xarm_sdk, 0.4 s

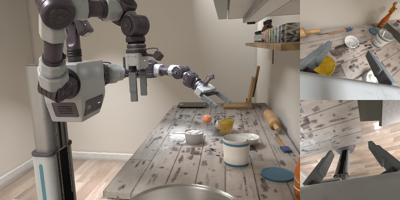R 423 -256 313, 0 0 -100, 0 -100 0, 104. L 686 274 173, 72 -49 -49, -56 -83 0, 104. Camera 704 -1182 470, -25 95 -18, 97 25 -5
right.set_servo_cartesian([422.8, -256.4, 313.0, 180.0, 0.1, 0.0])
right.set_gripper_position(850)
left.set_servo_cartesian([686.2, 273.6, 173.3, -179.7, -60.5, -34.4])
left.set_gripper_position(850)

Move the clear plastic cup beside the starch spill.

right.set_servo_cartesian([422.8, -256.3, 312.9, 180.1, 0.1, 0.0])
left.set_servo_cartesian([666.7, 378.0, 134.3, -180.3, -63.3, -32.3])
